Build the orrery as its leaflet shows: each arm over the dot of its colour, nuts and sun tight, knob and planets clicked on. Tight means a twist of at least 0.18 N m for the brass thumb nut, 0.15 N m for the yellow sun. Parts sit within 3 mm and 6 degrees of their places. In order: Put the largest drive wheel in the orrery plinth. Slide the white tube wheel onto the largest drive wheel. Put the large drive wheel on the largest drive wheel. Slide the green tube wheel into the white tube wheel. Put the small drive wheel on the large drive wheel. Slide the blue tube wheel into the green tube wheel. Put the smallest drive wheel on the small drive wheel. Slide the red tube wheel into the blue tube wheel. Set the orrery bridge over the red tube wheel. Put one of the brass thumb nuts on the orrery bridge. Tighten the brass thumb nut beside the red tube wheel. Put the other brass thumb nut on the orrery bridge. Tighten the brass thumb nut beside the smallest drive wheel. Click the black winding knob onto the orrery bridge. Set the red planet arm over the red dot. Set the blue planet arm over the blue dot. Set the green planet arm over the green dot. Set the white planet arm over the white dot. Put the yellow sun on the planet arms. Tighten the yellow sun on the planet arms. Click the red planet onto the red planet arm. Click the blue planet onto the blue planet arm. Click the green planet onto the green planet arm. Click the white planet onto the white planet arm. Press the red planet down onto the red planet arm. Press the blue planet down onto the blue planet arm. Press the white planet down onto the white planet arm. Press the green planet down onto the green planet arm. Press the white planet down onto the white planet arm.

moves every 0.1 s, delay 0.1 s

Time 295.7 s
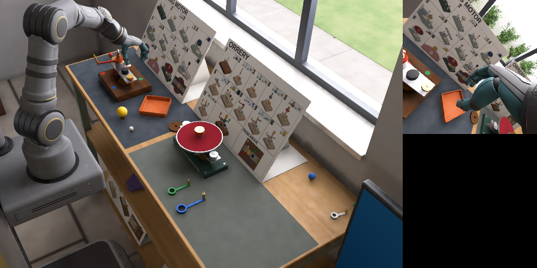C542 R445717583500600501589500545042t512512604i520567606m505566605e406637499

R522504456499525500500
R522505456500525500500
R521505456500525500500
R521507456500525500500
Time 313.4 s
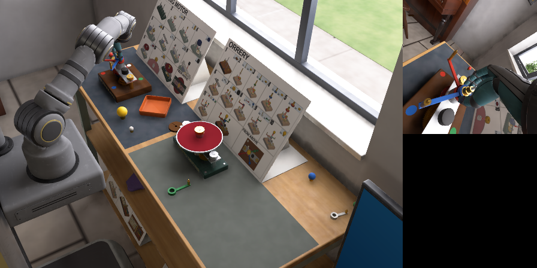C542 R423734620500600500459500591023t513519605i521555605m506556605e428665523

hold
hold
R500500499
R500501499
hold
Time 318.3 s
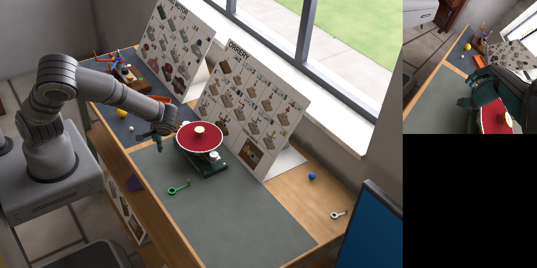C542 R469741499499600501475499597037t512514605i521564606m506564605e423644452

R524528439
R522529443500503500500
R518527453
R513523466
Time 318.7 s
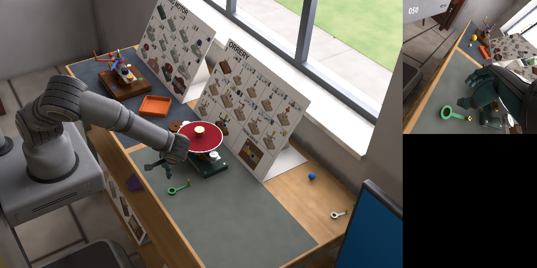C542 R477750480499600501478499597037t512514605i521564606m506564605e427652443

R507515480
R504508491
hold
hold
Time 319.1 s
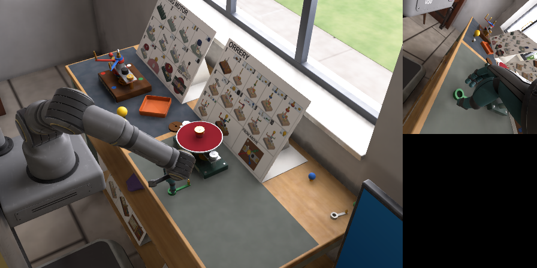C542 R479755473499600501478499598037t512514605i521564606m506564605e430657439

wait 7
R500500501
hold
hold
hold
hold
hold
R500507501
R500513501
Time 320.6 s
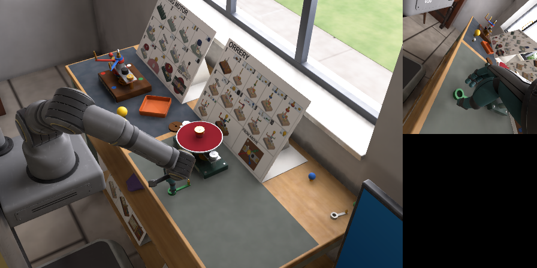C542 R479755473499600500478499598037t512514605i521564606m506564605e430657439

R500518501
R500518500
hold
R500507500
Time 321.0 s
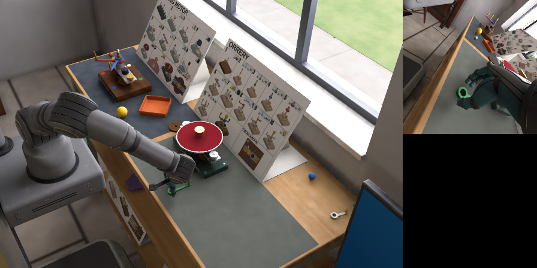C542 R479760473499600501478499598037t512514605i521564606m506564605e432660438

hold
hold
hold
Rt500507500i499494500m500495500
hold
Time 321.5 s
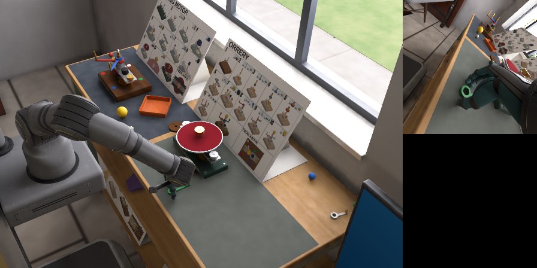C542 R479762473499600500478499598037t512514605i521564606m506564605e433661438

Rt500507500i500494500m500495500
Rt500506500i500494500m500495500
Rt500506500i500494500m500495500
Rt500503500m500494500
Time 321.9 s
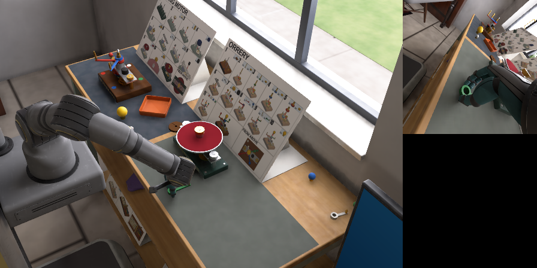C542 R479762473499600500478499598023t513522605i520557606m506558605e433661438

Rt500503499i500497499m500499499
Rt501509497i499495498m499498498
Rt501515496i499494498m499496498
Rt502517495i499492498m499494498
